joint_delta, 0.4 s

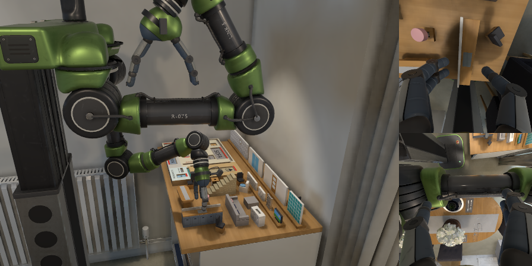R joints 4 80 131 3 109 -2, 243 -243 1492, 0 0 -100, 100 0 0, 126, tips 0 -75 146, 12 74 147, -12 74 147. L joints -20 -3 120 38 -98 122, 403 26 951, 0 0 -100, 0 -100 0, 60, tips 0 39 145, 12 -38 146, -12 -38 146. Torso joints 688. Base. Camera 168 -936 1636, 21 90 -37, 97 -22 1

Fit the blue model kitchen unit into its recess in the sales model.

R510498500506501493500 L496502498498502503500t500500500i500500500m500500500 B501501500
